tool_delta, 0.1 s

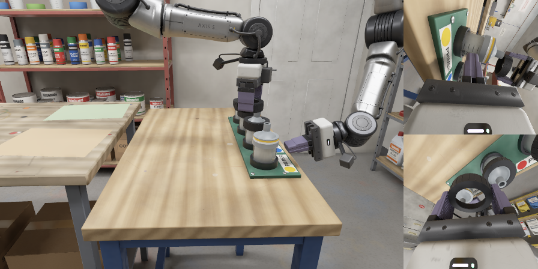R 128 186 689, 0 100 0, 41 0 91, 75. L 233 291 636, -97 26 -3, -26 -97 -1, 0. Base. Camera 1210, 0 37 93, 100 0 0

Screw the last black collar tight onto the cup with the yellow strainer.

R460476497499500470494 L500500500500500500501 B500500500
